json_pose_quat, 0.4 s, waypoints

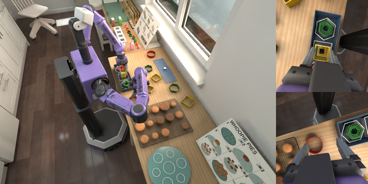R 282 -196 942, -34 10 -94, 27 96 0, 94. L 318 40 945, -6 -35 -93, -98 17 -1, 49. Base. Camera -15 -883 1928, 28 53 -80, 89 -46 0
{"right": {"position": [0.282, -0.196, 0.942], "rotation": [0.176, -0.134, -0.975, -0.027], "gripper": 0.094}, "left": {"position": [0.318, 0.040, 0.945], "rotation": [0.137, 0.632, -0.754, 0.119], "gripper": 0.049}, "base": [0.000, 0.000, 0.000]}

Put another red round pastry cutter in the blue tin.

{"right": {"position": [0.279, -0.236, 0.907], "rotation": [0.256, -0.080, -0.963, -0.022]}, "left": {"position": [0.312, 0.046, 0.939], "rotation": [0.136, 0.638, -0.749, 0.117], "gripper": 0.036}}
